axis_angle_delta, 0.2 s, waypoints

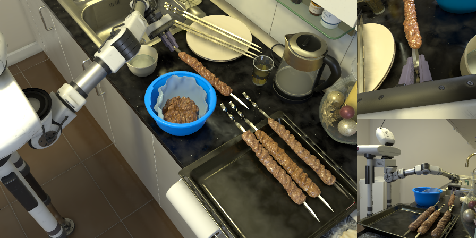R 839 136 49, 11 -81 -57, -99 -13 -1, 11. Camera 198 -775 1130, 34 47 -82, 80 -59 -1

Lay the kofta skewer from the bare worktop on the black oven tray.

position: -0.3 -0.1 3.7; rotation: -0.90 0.01 -0.44 1.3; gripper: 0.0
